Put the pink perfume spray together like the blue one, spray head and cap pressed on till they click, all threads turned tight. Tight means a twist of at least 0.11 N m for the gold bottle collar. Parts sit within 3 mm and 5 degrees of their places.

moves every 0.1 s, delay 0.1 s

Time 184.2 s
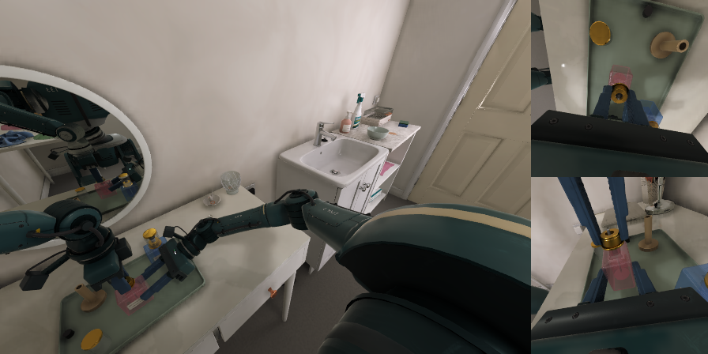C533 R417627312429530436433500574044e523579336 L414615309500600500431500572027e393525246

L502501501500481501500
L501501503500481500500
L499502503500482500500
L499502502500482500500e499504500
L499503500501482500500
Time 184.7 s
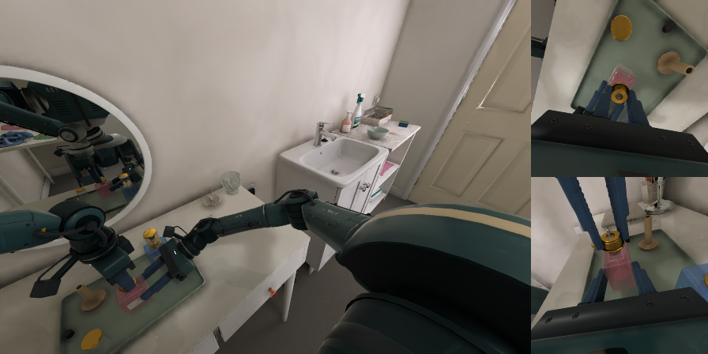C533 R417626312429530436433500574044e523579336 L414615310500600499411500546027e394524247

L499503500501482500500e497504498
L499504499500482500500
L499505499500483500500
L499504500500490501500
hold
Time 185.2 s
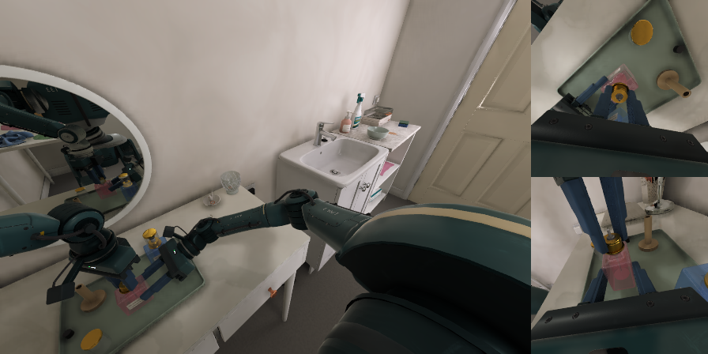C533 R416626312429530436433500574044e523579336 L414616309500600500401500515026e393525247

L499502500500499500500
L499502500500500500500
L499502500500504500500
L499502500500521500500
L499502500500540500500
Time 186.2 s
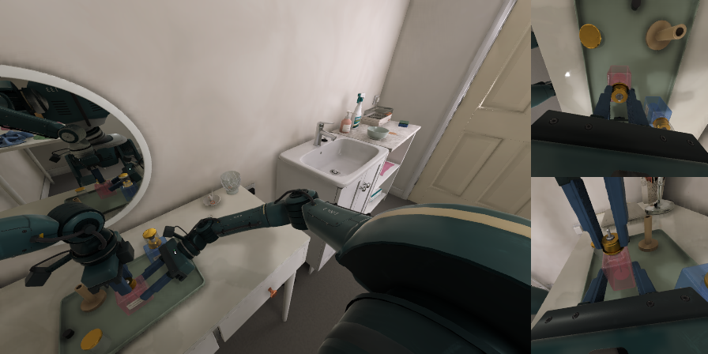C533 R417626312429530436433500574044e523579336 L414616309500600500460500592026e392529245

L500502500500555499500
L500502500500555499500e497505497
L500502500500555500500
L500501500500555500500
L500501500500555500500
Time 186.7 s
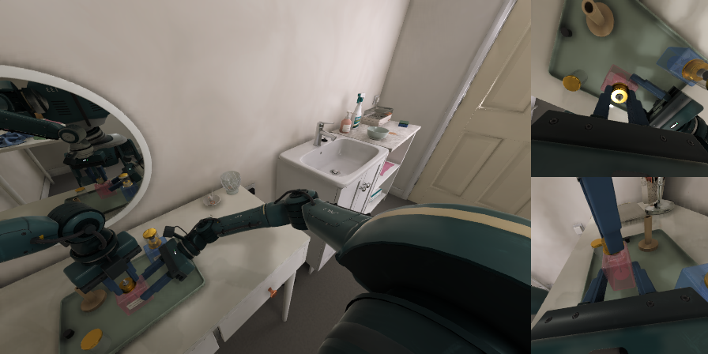C533 R416626312429530436433500574044e523579336 L414616309500600500559500581026e390532245

L500501500500555500500
L500501500500554500500e500503501
L500501500500549500500
L500501500500541500511
L500501500500524499500
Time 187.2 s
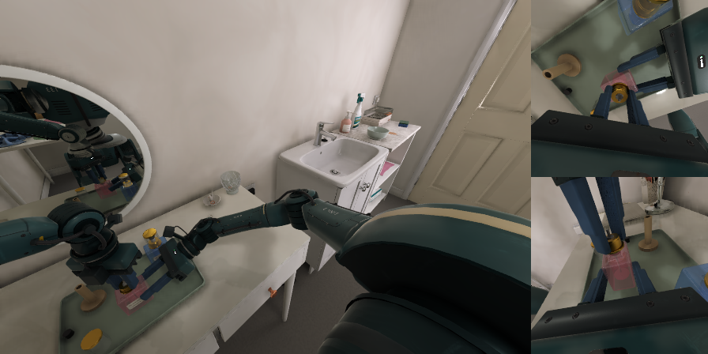C533 R417626312429530436433500574044e523579336 L414616309500600500600500496026e389535244

hold
L500500500500501500500
L500500500500497501500
L500500500500477501500
L500500500500456500500
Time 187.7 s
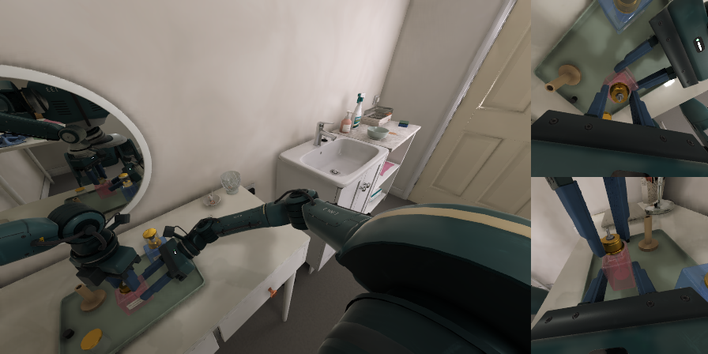C533 R417626312429530436433500574044e523579336 L414616309499600500600501498037e389536244

L500500500500448500500e502495502
L500499500500446500500
L500499500500446500500
L500500500500446500500e503492502
L500500500500446501500
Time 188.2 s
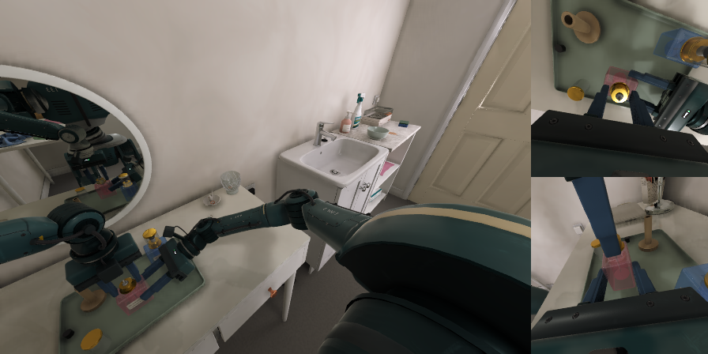C533 R417626312429530436433500574044e523579336 L414616309500600500554500584037e390532244

L500499500500446501500
L500500500500445500500
L500500500500446500500
L500500500500446500500
L500500500500446501500e504491502
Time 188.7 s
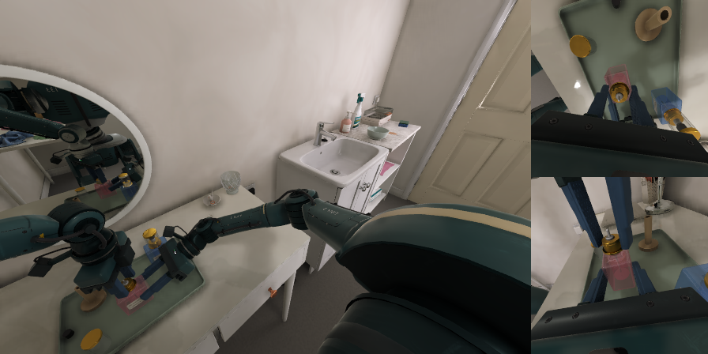C533 R417626312429530436433500574044e523579336 L414616309500600500454500589037e391530245

L499500500500446501500
L500500500500446500500
L500500500500446500500e505491503
L500500500500446500500
L500500500500445501500e501499501
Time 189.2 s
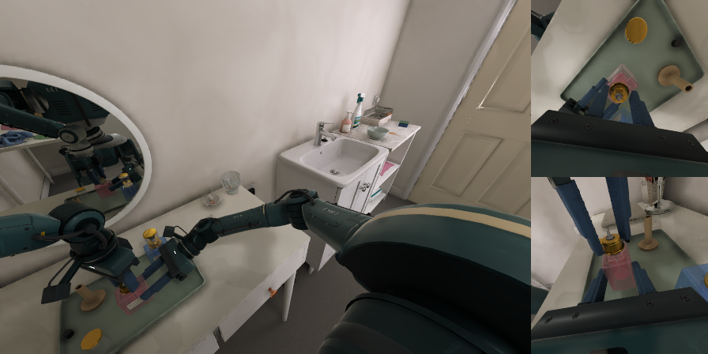C533 R417626312429530436433500574044e523579336 L414616309500600500400500506037e394525247

L500500500500445501500
L500500500500446500500
L500499500500446500500e499501499
L500500500500446501500
L500501499500446500500e500501501
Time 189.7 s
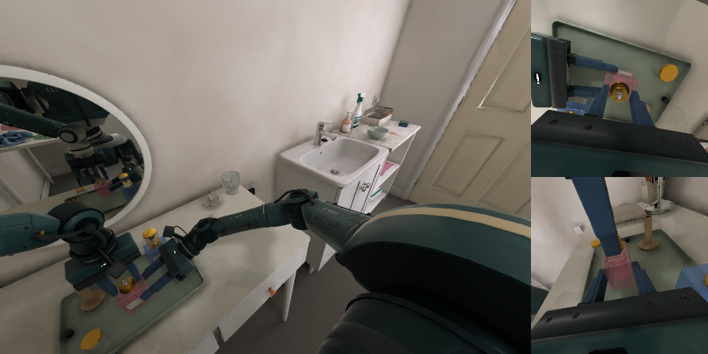C533 R417626312429530436433500574044e523579336 L414616309500600500437500423037e394525247

L500500500500446500500e499502500
L500500500499446500500
L500500500500446501500e499502500
L500500500500446501500
L500500500500446500500
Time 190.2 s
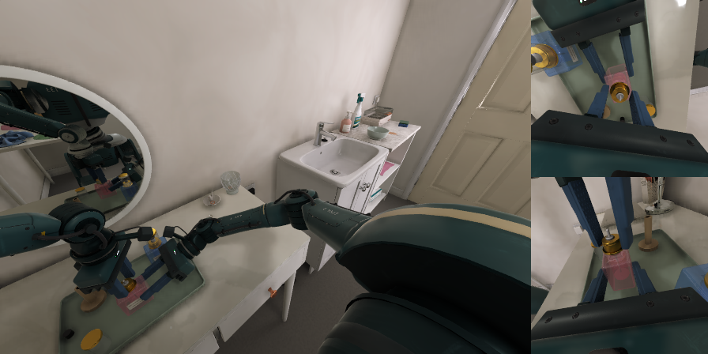C533 R417627312429530436433500574044e523579336 L414616309500600500534500406037e394525247

L500499501500450500500
L500500500500469500500
hold
hold
L500500499500500500500
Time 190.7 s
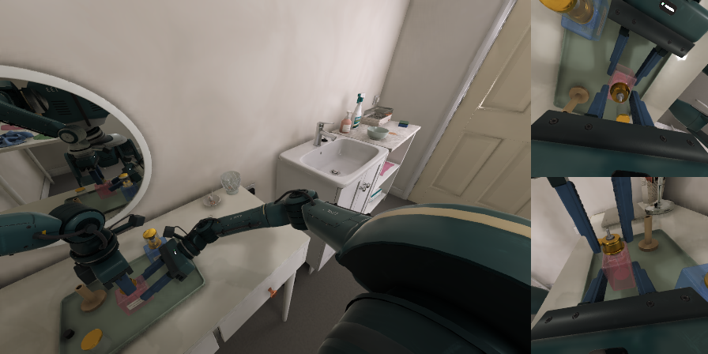C533 R417627312429530436433500574044e523579336 L414616309500600500581500441037e395523248

hold
hold
L500500500500500500463
hold
hold
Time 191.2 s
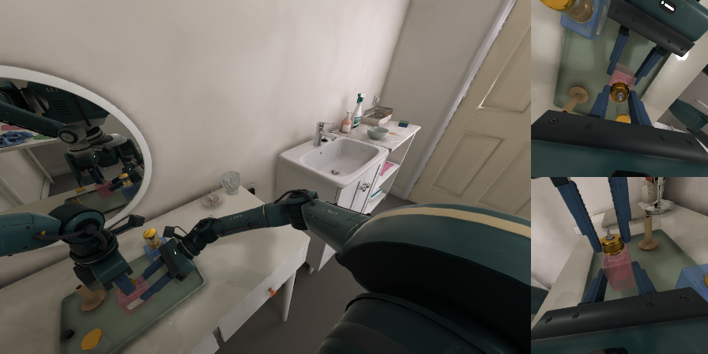C533 R417627312429530436433500574044e523579336 L414616309500600500581500441027e395523247

hold
L500500500500504500500
L500500500500523500500
L500500500500544500500
L500500500500552500500
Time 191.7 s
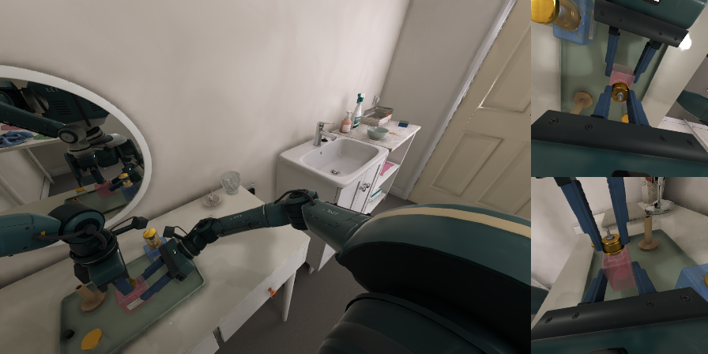C533 R417627312429530436433500574044e523579336 L414616309500600500555500417026e394525247

L500500500500554500500
L500500500500554499500
L500500500500554499500
L500500500500554500500
L500500500500555500500
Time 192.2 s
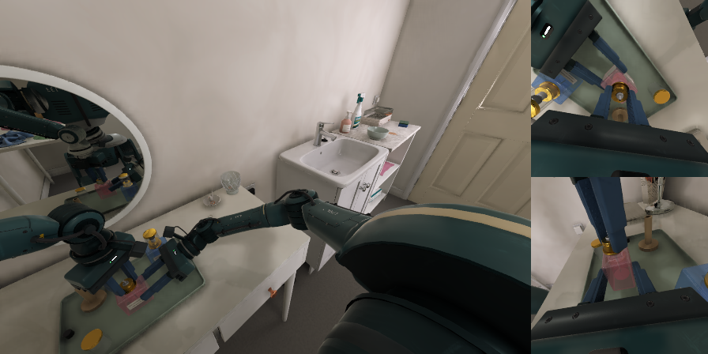C533 R417627312429530436433500574044e523579336 L414616309500600500467500406026e392529245

L500501500500554500500
L500501500500554499500e498504498
L500501500500555499500
L500501500500555500500
L500501499500554500500
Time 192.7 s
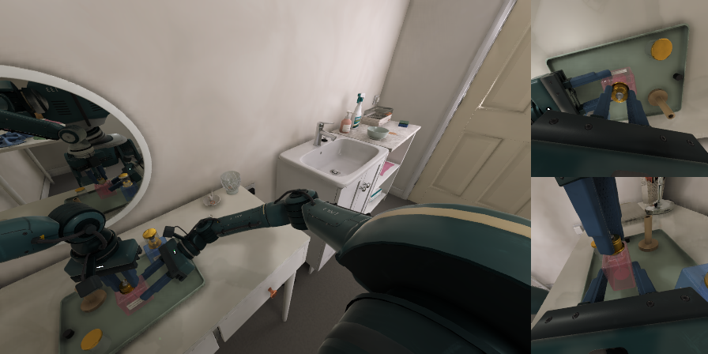C533 R416626312429530436433500574044e523579336 L414616309500600500402500482026e390532245

L500501499500554499500
L500501500500554499500
L500501500500554499500
L499501500500554500500e499503499
L499501500500554500500
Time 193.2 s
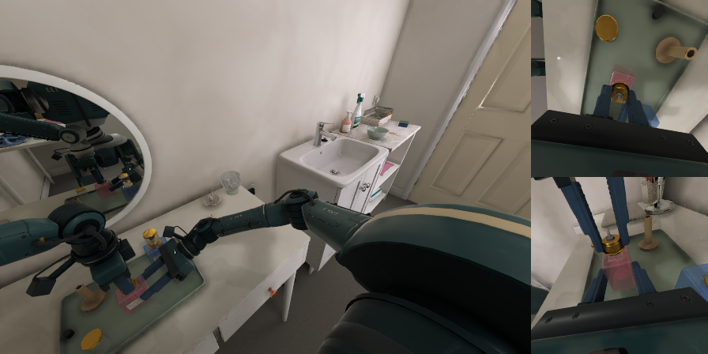C533 R416626312429530436433500574044e523579336 L414616309500600500435500576026e389536244

L499501500499554500500
L499501500500554500500
L499501500500554499500
L499501500500554500500e500500500
L499501500500554500500
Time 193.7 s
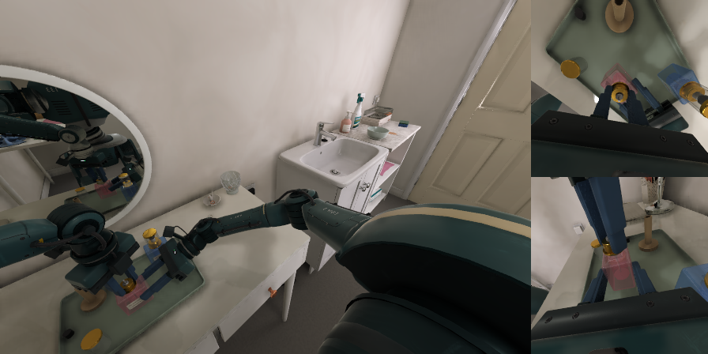C533 R417626312429530436433500574044e523579336 L414616309500600500532500595026e388538243

L499501501500554500500
L499501501500554500500
L500501501500555500500
L500501501500554500500
L500501501500550499500
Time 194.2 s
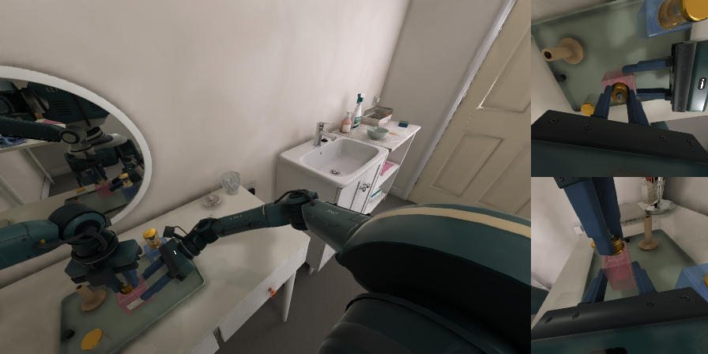C533 R417627312429530436433500574044e523580336 L414617309500600500598500521026e388540243

L500501501500531499500
L500501501500511500500
hold
hold
L500501501501500500511
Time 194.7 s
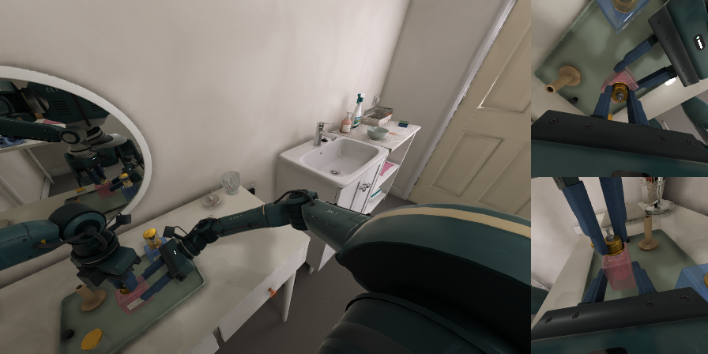C533 R416627312429530436433500574044e523580336 L414617309500600499598500483026e388541243

hold
hold
hold
L501499500500487500500
L500499500500465500500e501495501
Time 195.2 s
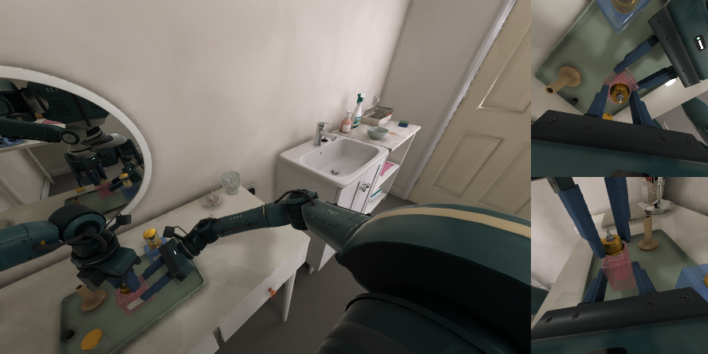C533 R417627312429530436433500574044e523579336 L414617309500600500599500485037e388541242

L500500500500451500500
L500500500500447500500
L500500500500446500500
L500499500500446500500e501496501
L500500500500446500500
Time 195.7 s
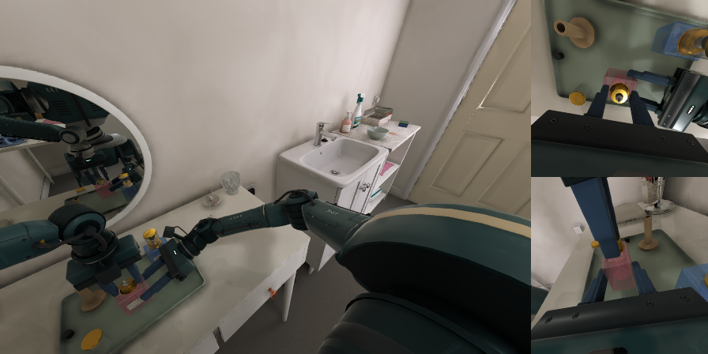C533 R417627312429530436433500574044e523579336 L414617309500600500570500571037e388539243

L500500500500445500500
L500500500500446500500
L500499500500446500500e502493502
L500500500500445501500
L500500500500446501500
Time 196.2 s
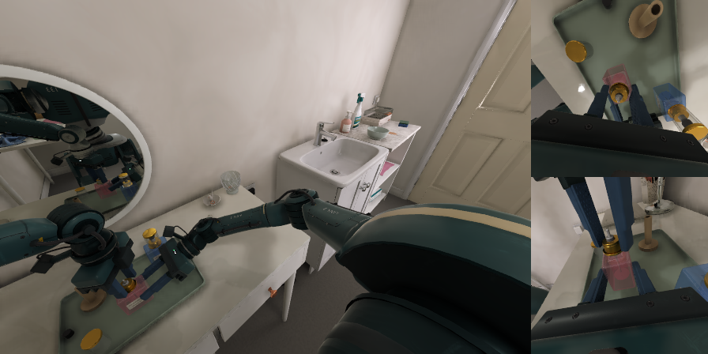C533 R417626312429530436433500574044e523579336 L414616309500600500474500597037e389537243

L501500500500446500500
L501500500500446500500
L500500500500446500500
L499500500500446500500e502494502
L499500500500446501500
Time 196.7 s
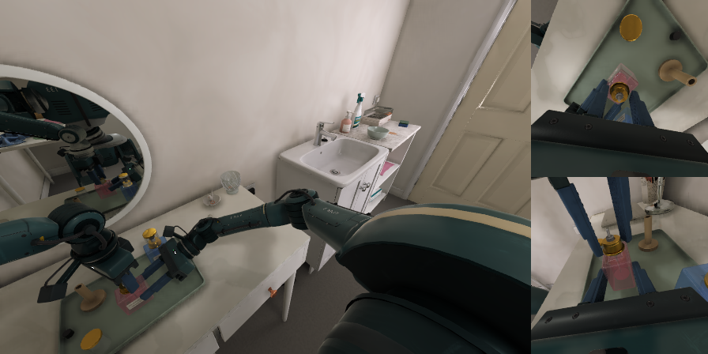C533 R417626312429530436433500574044e523579336 L414616309500600500404500527037e389535244

L500499500500445501500
L501500499500446500500
L500500500500446500500
L500500500500446500500e504492503
L500500500500446500500
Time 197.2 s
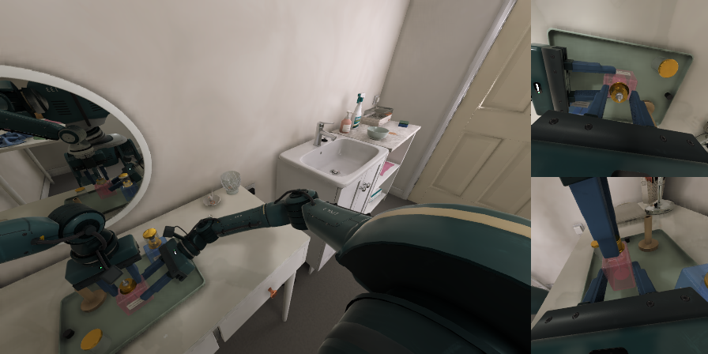C533 R417626312429530436433500574044e523579336 L414617309500600500429500430037e390532245

L500500500500446500500
L500500500500446501500
L500500500499446501500
L500500500500446500500
L500500500500446500500
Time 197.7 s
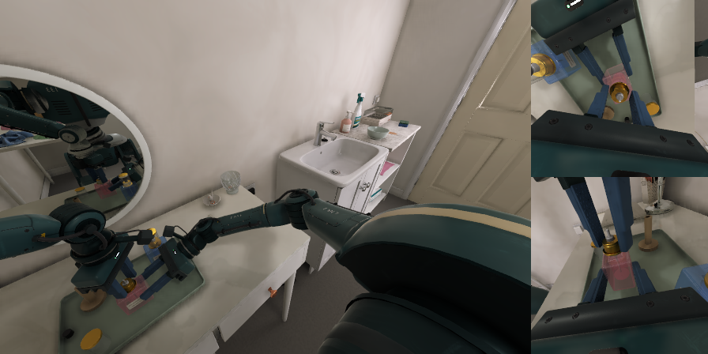C533 R417626312429530436433500574044e523579336 L414616309500600500534500406037e393527246

L500500500500446500500e506490504
L500500500500458500500
L500499500500480500500
hold
L500500500
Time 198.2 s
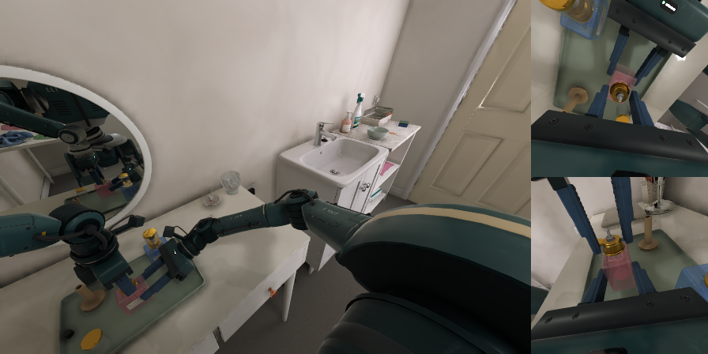C533 R417626312429530436433500574044e523579336 L414617309500600500581500441037e395524247

hold
L500500500500501500463
hold
hold
hold
L500500500500512500500
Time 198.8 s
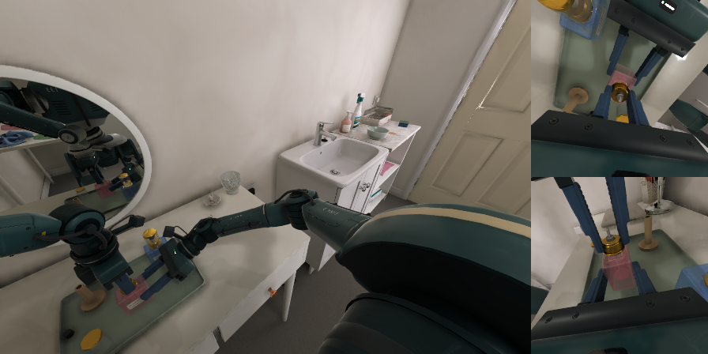C533 R417626312429530436433500574044e523579336 L414617309500600500580500441026e395524247

L500501500500534500500
L500501500500549500500
L500501500500554500500
L500501500500554500500
L500501500500554499500
